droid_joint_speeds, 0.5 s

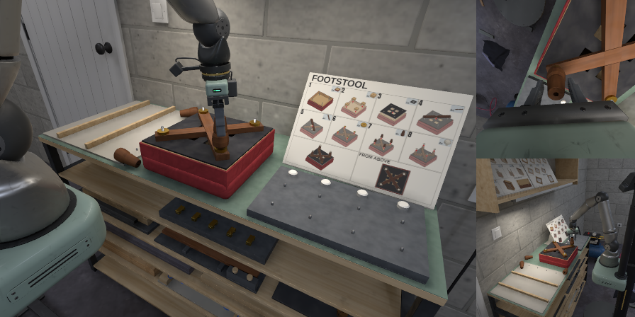R joints 24 15 2 121 -5 41 -142, 428 -166 185, 3 -7 -100, 83 56 -1, 48. Torso joints 512. Base. Camera -92 -505 457, 75 42 -51, 49 -87 2

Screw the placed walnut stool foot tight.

[0.05, 0.02, 0.02, -0.03, 0.08, 0.06, -0.16, 0.93, 0.000, 0.000, 0.000, 0.000]
